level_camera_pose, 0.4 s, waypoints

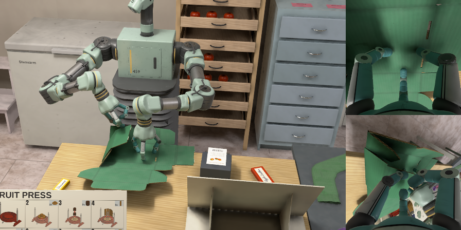R -204 1041 1644, 50 86 -12, 83 -52 -21, 12, tips 0 5 144, 17 9 108, -16 10 108. L -99 1122 1552, 0 100 0, 91 0 41, 60, tips 0 40 146, 32 -17 145, -32 -18 145. Base. Camera 1938, 1 51 86, 100 -2 0
R449760661550586488583448479012t500500500i500500500m500500500 L475781638500600500591500541060t500500500i500500500m500500500 B500500500

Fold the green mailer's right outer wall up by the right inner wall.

R452769661543590490587456478010t500494503 L475784638500600500591500541066t500500501i504497501m497498501
